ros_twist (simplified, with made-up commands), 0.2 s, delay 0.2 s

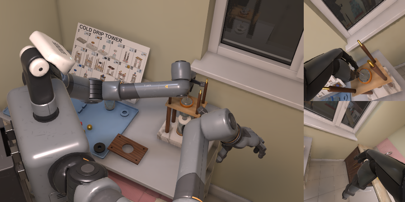R 542 -224 1338, 0 0 -100, 100 0 0, 96, tips 17 -13 122, 29 106 123, 6 107 125, -18 107 121. L 662 279 1090, 0 1 -100, -68 -73 0, 0, tips 17 -36 124, 24 -58 125, 6 -45 64, -14 -43 56. Base. Camera -14 -780 2315, 30 62 -72, 91 -40 3

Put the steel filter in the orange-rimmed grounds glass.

right_twist: {linear: {x: 0.000, y: 0.000, z: 0.000}, angular: {x: 0.00, y: 0.00, z: 0.00}}
right_gripper: {position: 0.096}
right_thumb: {thumb_x: 0.000, thumb_y: 0.000, thumb_z: 0.000}
right_index: {index_x: 0.000, index_y: 0.000, index_z: 0.000}
right_middle: {middle_x: 0.000, middle_y: 0.000, middle_z: 0.000}
right_ring: {ring_x: 0.000, ring_y: 0.000, ring_z: 0.000}
left_twist: {linear: {x: 0.003, y: 0.001, z: -0.023}, angular: {x: 0.00, y: 0.00, z: 0.00}}
left_gripper: {position: 0.000}
left_thumb: {thumb_x: 0.000, thumb_y: 0.000, thumb_z: 0.000}
left_index: {index_x: 0.000, index_y: 0.000, index_z: 0.000}
left_middle: {middle_x: 0.000, middle_y: 0.000, middle_z: 0.000}
left_ring: {ring_x: 0.000, ring_y: 0.000, ring_z: 0.000}
cmd_vel: {linear: {x: 0.000, y: 0.000}, angular: {z: 0.00}}
